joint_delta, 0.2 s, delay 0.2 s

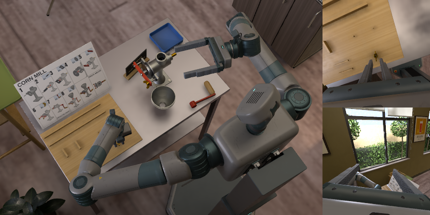R joints 84 6 -31 140 -118 81 66, 374 130 680, 28 96 -9, 92 -29 -27, 128. L joints 54 74 -79 124 -112 76 45, 422 408 54, 0 0 -100, -12 -99 0, 26. Torso joints 838. Camera -206 607 1920, 34 -23 -91, -50 -86 4

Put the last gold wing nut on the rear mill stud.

L487486493478486485477500
